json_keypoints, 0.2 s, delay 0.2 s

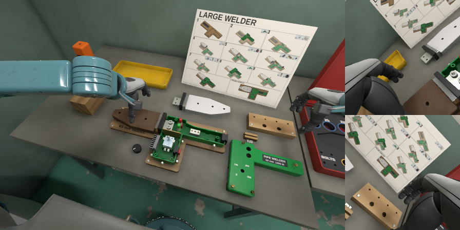R 523 -263 902, 0 0 -100, 100 0 0, 64, tips 15 7 124, 24 86 126, 6 87 126. L 462 215 874, 0 1 -100, -100 1 0, 96, tips 15 12 123, 24 -106 124, 7 -107 125. Base. Head 16 53. Camera 176 17 1264, 57 17 -80, 28 -96 0
{"right": {"points": [523.2, -262.9, 1021.8, 481.1, -262.4, 901.8, 565.6, -262.6, 901.9], "thumb": [15.2, 7.1, 124.4], "index": [24.1, 86.5, 125.6], "middle": [6.3, 86.6, 125.7]}, "left": {"points": [462.3, 214.1, 993.8, 404.5, 215.1, 873.7, 520.5, 214.5, 873.9], "thumb": [15.5, 11.6, 123.2], "index": [24.1, -106.0, 124.1], "middle": [6.8, -106.6, 125.4]}, "base": [0.0, 0.0, 0.000], "head": [0.280, 0.932]}

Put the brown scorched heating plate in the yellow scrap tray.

{"right": {"points": [523.4, -260.4, 1022.4, 481.2, -260.4, 902.4, 565.8, -260.5, 902.5], "thumb": [15.2, 6.4, 124.8], "index": [24.0, 87.5, 125.5]}, "left": {"points": [462.2, 216.6, 993.3, 404.4, 217.1, 873.2, 520.4, 216.5, 873.4], "thumb": [15.5, 12.0, 123.3], "index": [24.1, -106.3, 124.6], "middle": [6.8, -106.8, 125.4]}, "base": [0.2, 3.2, 0.000], "head": [0.282, 0.930]}
